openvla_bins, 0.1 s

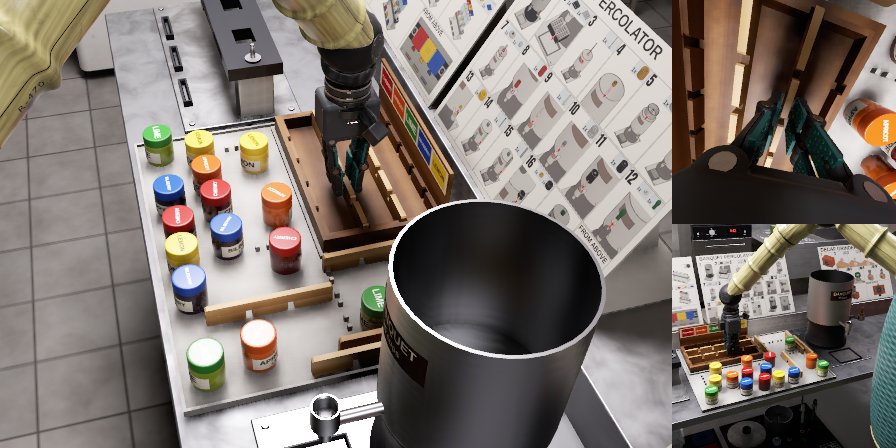R 12 -73 1219, -2 72 69, -96 18 -21, 16. Camera 842, 2 -72 -69

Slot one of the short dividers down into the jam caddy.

128 121 121 128 127 127 37
